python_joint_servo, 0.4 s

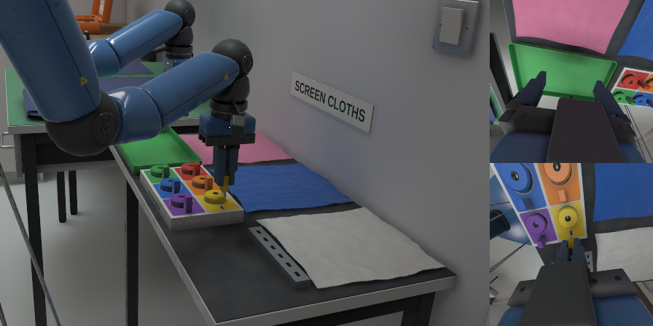R joints -30 18 89 0 -106 -61, 478 17 91, 0 0 -100, 100 2 0, 11. L joints 25 18 95 0 -113 -25, 492 407 130, 0 0 -100, 0 -100 0, 94. Torso joints 670. Base. Camera 127 -882 472, 38 86 -34, 92 -38 7
right.servo_j([-0.529, 0.309, 1.547, 0.000, -1.855, -1.060])
right.gripper.move(0.011)
left.servo_j([0.434, 0.316, 1.664, 0.000, -1.981, -0.435])
left.gripper.move(0.094)
torso.move(0.670)
base.move(0.000, 0.000, 0.000)

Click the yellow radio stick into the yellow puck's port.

right.servo_j([-0.533, 0.303, 1.486, 0.001, -1.788, -1.056])
right.gripper.move(0.000)
